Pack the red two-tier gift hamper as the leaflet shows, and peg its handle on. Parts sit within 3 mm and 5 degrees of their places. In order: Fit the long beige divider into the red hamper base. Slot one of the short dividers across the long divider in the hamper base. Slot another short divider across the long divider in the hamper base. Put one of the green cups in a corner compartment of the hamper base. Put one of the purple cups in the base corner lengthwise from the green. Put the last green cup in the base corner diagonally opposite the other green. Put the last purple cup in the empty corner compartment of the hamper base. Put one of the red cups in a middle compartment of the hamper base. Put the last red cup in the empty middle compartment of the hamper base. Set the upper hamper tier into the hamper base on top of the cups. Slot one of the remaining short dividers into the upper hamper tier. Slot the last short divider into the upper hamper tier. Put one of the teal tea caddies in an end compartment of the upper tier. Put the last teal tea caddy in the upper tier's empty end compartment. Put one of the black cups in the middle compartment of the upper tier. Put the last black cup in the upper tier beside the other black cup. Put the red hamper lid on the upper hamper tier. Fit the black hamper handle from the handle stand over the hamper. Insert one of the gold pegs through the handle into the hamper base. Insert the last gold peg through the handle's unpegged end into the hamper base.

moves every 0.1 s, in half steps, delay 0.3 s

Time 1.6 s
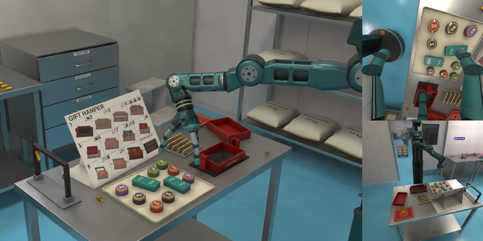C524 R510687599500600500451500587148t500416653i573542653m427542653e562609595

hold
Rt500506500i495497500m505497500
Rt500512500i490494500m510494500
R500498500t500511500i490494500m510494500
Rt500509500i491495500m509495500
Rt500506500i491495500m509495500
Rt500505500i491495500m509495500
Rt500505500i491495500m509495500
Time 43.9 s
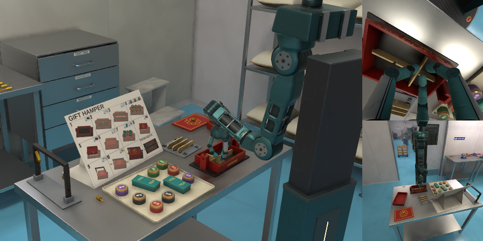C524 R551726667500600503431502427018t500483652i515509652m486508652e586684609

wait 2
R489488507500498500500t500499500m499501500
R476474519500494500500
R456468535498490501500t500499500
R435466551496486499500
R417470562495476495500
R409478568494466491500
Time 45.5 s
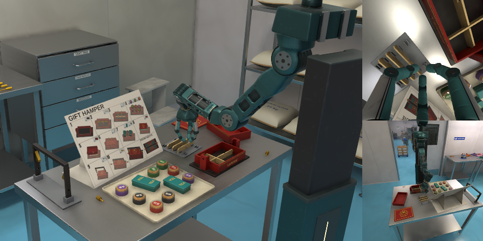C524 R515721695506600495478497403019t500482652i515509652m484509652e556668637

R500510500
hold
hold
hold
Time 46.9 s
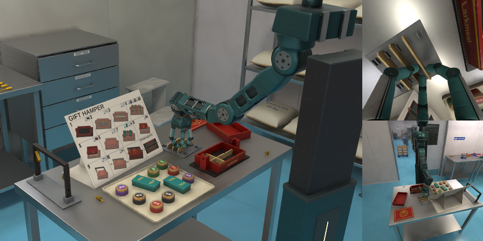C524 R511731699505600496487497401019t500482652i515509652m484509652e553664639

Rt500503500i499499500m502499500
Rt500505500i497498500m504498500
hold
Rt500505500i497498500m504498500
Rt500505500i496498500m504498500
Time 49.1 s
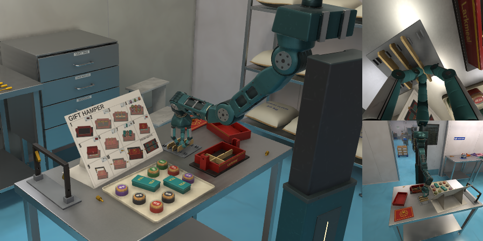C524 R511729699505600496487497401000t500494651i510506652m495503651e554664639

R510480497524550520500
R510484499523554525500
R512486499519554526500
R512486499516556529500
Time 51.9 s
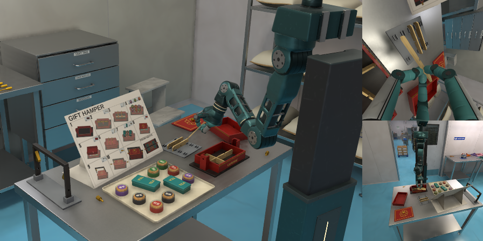C524 R532706698462571559522446581000t500494651i510506652m495503651e584681624

R529490486469548529500
R531494483465548524500
R531496483464548520500
R528500482463550518500
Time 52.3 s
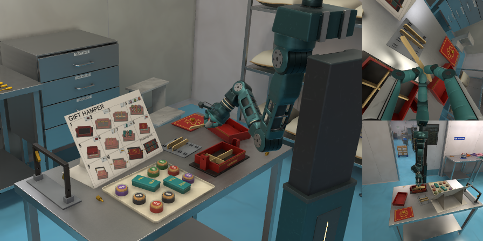C524 R539703695464575555561475575000t500494651i510506652m495503651e588683620

R530504480462552514500
R530506480463552510500
R528510480464552506500
R527512478465554501500
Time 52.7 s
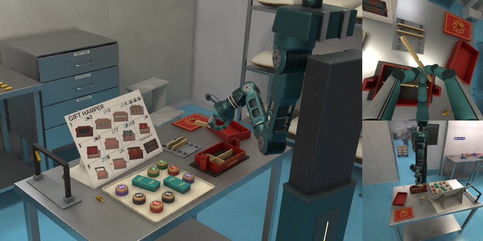C524 R545702691469583547584501554000t500494651i510506652m495503651e591684616

R527514478465554499500
R527518478465552495500
R527520478469552492500
R523518479472550489500
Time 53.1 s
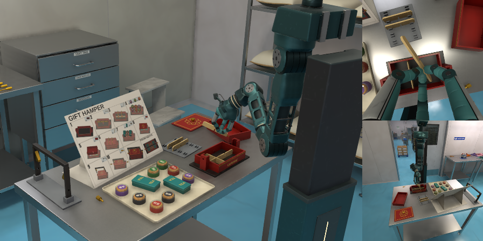C524 R552705685483594530598515508000t500494651i510506652m495503651e592684613

R520518480476542488500
R515520486483534490500
R511522489487526491500
R507522494
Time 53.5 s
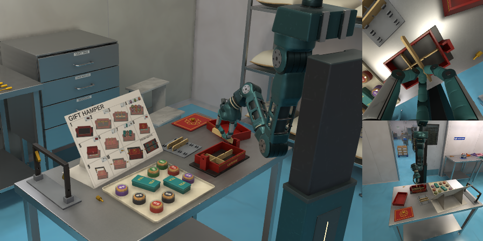C524 R558709680497599511594506468000t500494651i510506652m495503651e592685612

R501520498498504499500
R500512500
hold
hold
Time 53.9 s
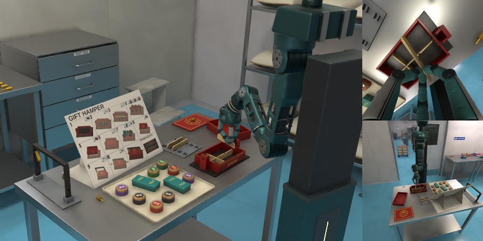C524 R560714678503600503588499453000t500494651i510506652m495503651e592685611

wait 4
R500512500
R499526498501498502500
R499528498
R500526500
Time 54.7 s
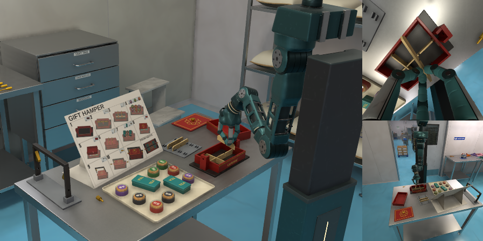C524 R560715678503600503588499453000t500494651i510506652m495503651e592685610

R500522500
R500518500502498499500
R502512501502486499500
R505506503500474500500
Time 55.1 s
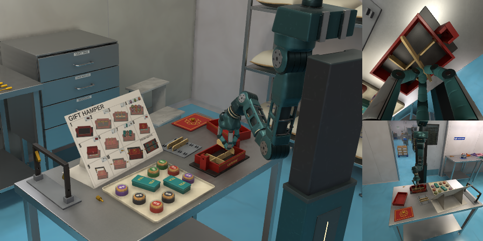C524 R560721678502600503589499454000t500494651i510506652m495503651e593685608

R507504504501468502500
R507506504501468502500
R505510503498480501500
R500514500
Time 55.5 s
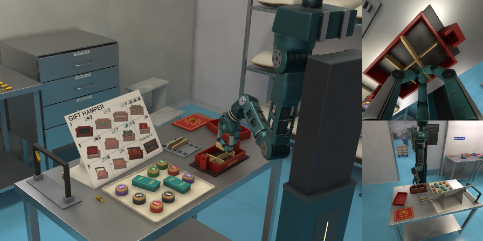C524 R561724678502600504592499460000t500494651i510506652m495503651e593685608

R500514500
R500510500
hold
hold
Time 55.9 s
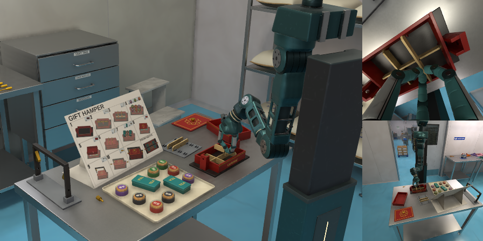C524 R562726679501600504597500478000t500494651i510506652m495503651e593685610

hold
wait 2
R499502496502500499500
R497506495
hold
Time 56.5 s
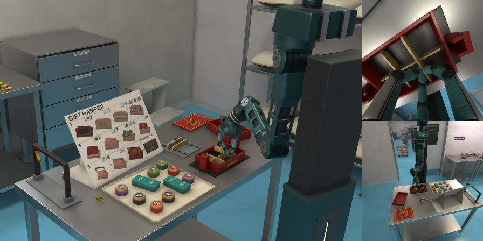C524 R562727679501600504597500477000t500494651i510506652m495503651e593685610

R500504500
hold
R501502502
R503502503
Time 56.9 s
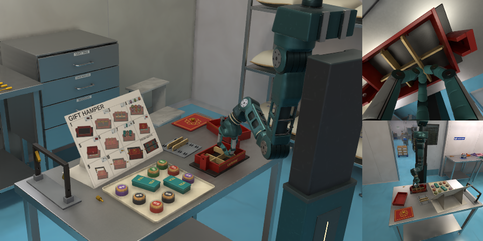C524 R561728678501600504597500477000t500494651i510506652m495503651e593685609

R503502503
R503502503
hold
R501502502
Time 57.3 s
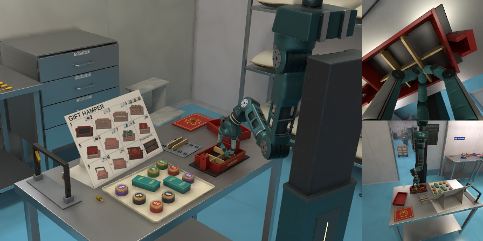C524 R562728678501600505597500477000t500494651i510506652m495503651e593685609

R498502501
R498504499
R499504498
hold
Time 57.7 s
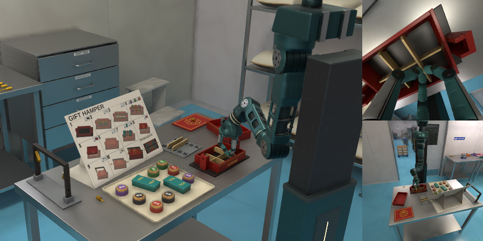C524 R562729679501600504597500477000t500494651i510506652m495503651e593685609

hold
hold
hold
hold
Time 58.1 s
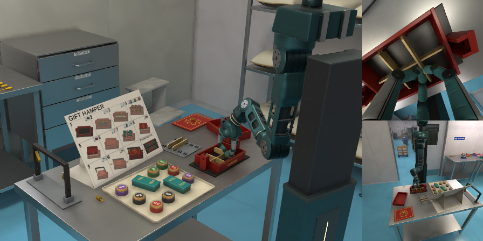C524 R562729678501600505597500477000t500494651i510506652m495503651e593685609

R500504500
R500510500
R500510500
R498508501
R498506501
Ri469482475m528484475
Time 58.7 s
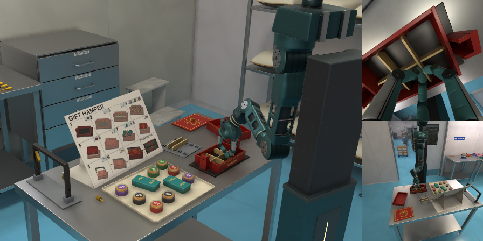C524 R562731678501600504597500477000t500494651i510506652m495503651e593685609

Rt500517489i476486483m521488483
Rt500503497i490494494m506497495
Rt500493501i501501500m494503501
Rt500492501i503502500m493504501
Rt500492501i502501500
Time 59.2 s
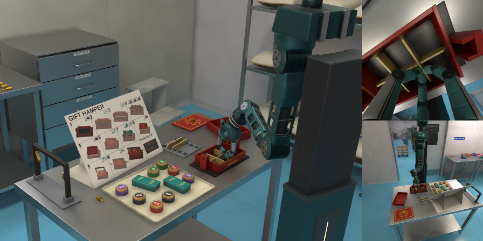C524 R562732678501600505597500477000t500494651i510506652m494503651e593685608

R500500500499500498500t500495501m495503502
Rm495503502
Rt500495502m494503502
Rm494504502
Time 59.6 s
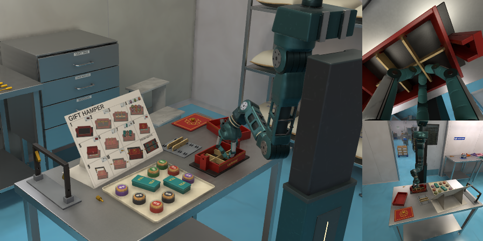C524 R562732678501600504597500477008t500488651i513507652m491505651e593685609

R502498499t500494502m492504502
R502494499t500493502
R500492500t500491502i502501500m490506502
R500490500t500492502m490506502
R500486500t500492502m490506502
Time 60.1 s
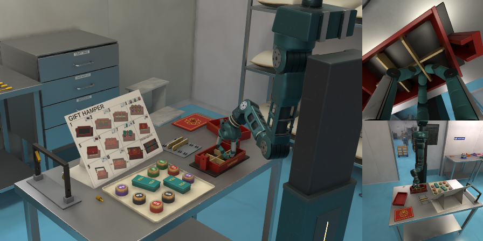C524 R562731678502600504597499477010t500486652i513507652m490506651e593685609

R500482500m491505503
R500480500t500494502m493504503
R500488500t500499501m502499500
R500496500t500504499m505497499
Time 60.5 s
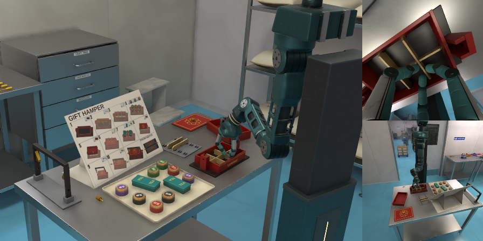C524 R562728678502600504597499477021t500481653i514508652m482510652e593685609

Rt500505498m506497498
Rt500504499
hold
Rt500501500
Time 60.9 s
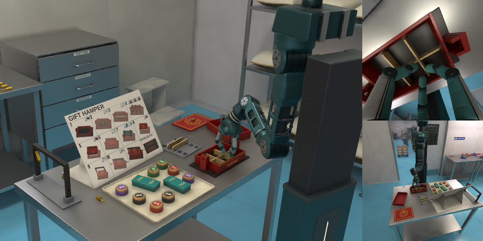C524 R562726678502600504597499477022t500479653i515508652m482510653e593685610

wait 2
R495488497500498500500
R488474495498496501500
R477468490496492501500
R467468484494488502500
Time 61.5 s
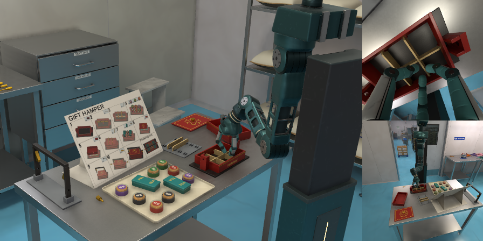C524 R562726678502600504597499477019t500482652i515508652m484509652e593685610

R466472482496486501500
R471478485497486503500
R481486491497490503500
R488492495498496501500
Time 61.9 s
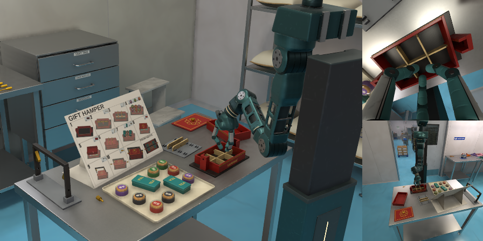C524 R556719676501600502599499485018t500482652i515508652m484509652e591684612

R493498496
R498500499
hold
hold
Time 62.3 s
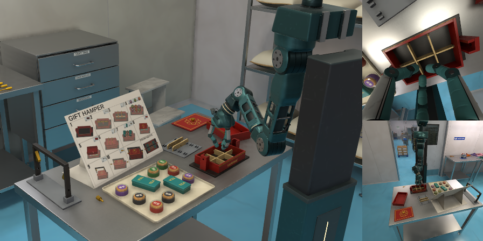C524 R552716674500600500600500491018t500482652i515508652m484509652e590684614

Rt500497501i503502501m498501501
Rt500481505i517510505m484509505
Rt500461506i538522506m463521506
Rt500449502i549528501m451528501
Rt500451495i543525495m457525495
Rt500469494
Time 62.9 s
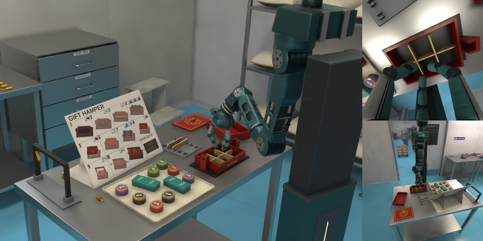C524 R552716674500600500600500490038t500472656i523513655m477513655e590684614

hold
hold
hold
hold
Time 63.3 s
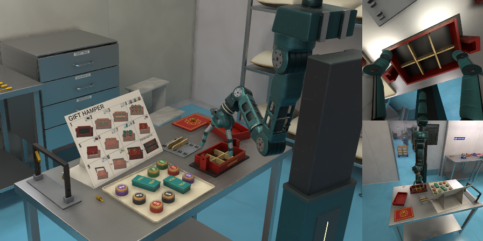C524 R552716674500600500600500490146t500418653i570540653m430540654e590684614

hold
R487496497500492500500t500508500i495497500m505497500
R471494493500486500500t500512500i490494500m510494500
R462492491500482500500t500511499i490494500m510494500
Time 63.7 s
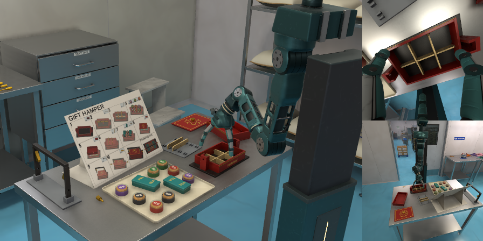C524 R552716674500600500600500490148t500415653i572542652m428542652e590684614

R461492494500482500500t500508500i490494500m510494500
R461492494498482501500t500506500i490494500m510494500
R461494492498482501500t500505500i490494500m510494500
R461494494500482500500t500505500i490494500m510494500
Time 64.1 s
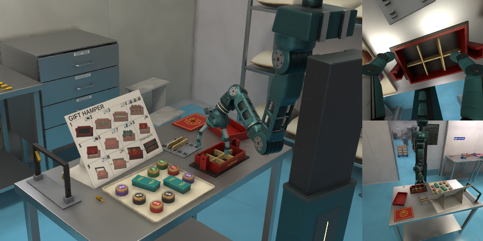C524 R547715672500600500600500500130t500426653i564537653m436537653e588684616

R461494494501484502500t500507500i490494500m510494500
R461494494499484502500t500508500i490494500m510494500
R461494494498482501500t500509500i490494500m510494500
R461496494500482500500t500509500i490494496m510494496
